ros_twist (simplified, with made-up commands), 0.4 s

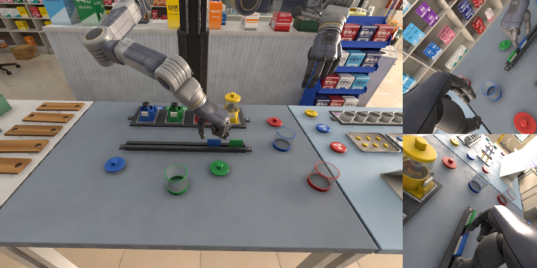R 527 85 59, 0 0 -100, 2 100 0, 35, tips 16 12 124, 15 81 126, 7 44 74, -10 40 66, -21 39 60. L 425 374 202, 0 0 -100, -93 36 0, 29, tips 15 -25 125, 23 -69 126, 6 -69 125, -10 -40 66, -21 -39 60. Base. Camera 982 36 445, -77 1 -64, 0 100 2

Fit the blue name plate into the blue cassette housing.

right_twist: {linear: {x: 0.000, y: 0.002, z: -0.039}, angular: {x: 0.00, y: 0.00, z: 0.00}}
right_gripper: {position: 0.035}
right_thumb: {thumb_x: 0.000, thumb_y: 0.000, thumb_z: 0.000}
right_index: {index_x: 0.000, index_y: 0.000, index_z: 0.000}
right_middle: {middle_x: 0.000, middle_y: 0.000, middle_z: 0.000}
right_ring: {ring_x: 0.000, ring_y: 0.000, ring_z: 0.000}
right_little: {little_x: 0.000, little_y: 0.000, little_z: 0.000}
left_twist: {linear: {x: 0.000, y: 0.000, z: 0.000}, angular: {x: 0.00, y: 0.00, z: 0.00}}
left_gripper: {position: 0.029}
left_thumb: {thumb_x: 0.000, thumb_y: 0.000, thumb_z: 0.000}
left_index: {index_x: 0.000, index_y: 0.000, index_z: 0.000}
left_middle: {middle_x: 0.000, middle_y: 0.000, middle_z: 0.000}
left_ring: {ring_x: 0.000, ring_y: 0.000, ring_z: 0.000}
left_little: {little_x: 0.000, little_y: 0.000, little_z: 0.000}
cmd_vel: {linear: {x: 0.000, y: 0.000}, angular: {z: 0.000}}
